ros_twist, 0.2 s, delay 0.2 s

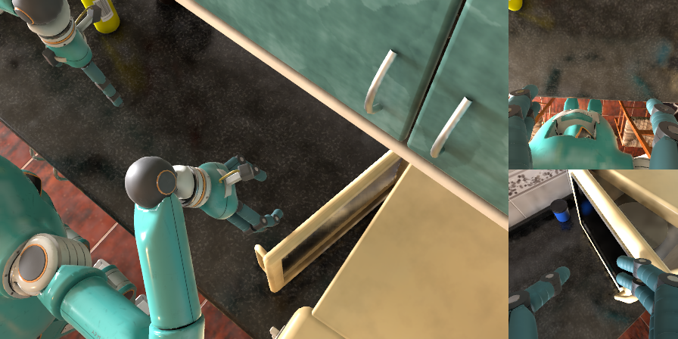R 393 -461 1205, 52 -38 -76, -58 -81 1, 57, tips 0 -37 145, 12 36 146, -12 36 146. L 367 -60 1199, 0 0 -100, 0 -100 0, 126, tips 0 75 145, 12 -74 147, -12 -74 147. Camera 176 -705 2169, 23 28 -93, 64 -76 -7

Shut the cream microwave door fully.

right_twist: {linear: {x: -0.023, y: -0.117, z: -0.046}, angular: {x: 0.02, y: 0.01, z: 0.07}}
right_gripper: {position: 0.056}
right_thumb: {thumb_x: 0.000, thumb_y: 0.000, thumb_z: 0.000}
right_index: {index_x: 0.000, index_y: 0.000, index_z: 0.000}
right_middle: {middle_x: 0.000, middle_y: 0.000, middle_z: 0.000}
left_twist: {linear: {x: 0.000, y: 0.000, z: 0.000}, angular: {x: 0.00, y: 0.00, z: 0.00}}
left_gripper: {position: 0.126}
left_thumb: {thumb_x: 0.000, thumb_y: 0.000, thumb_z: 0.000}
left_index: {index_x: 0.000, index_y: 0.000, index_z: 0.000}
left_middle: {middle_x: 0.000, middle_y: 0.000, middle_z: 0.000}
